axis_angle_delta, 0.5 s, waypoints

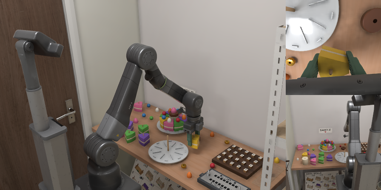R 544 -101 73, 0 0 -100, 100 10 0, 54. Base. Camera -555 -1050 999, 58 70 -41, 75 -66 -7

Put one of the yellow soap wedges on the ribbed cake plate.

position: -13.7 6.4 1.8; rotation: 0.03 0.03 -1.00 9.8; gripper: 4.4
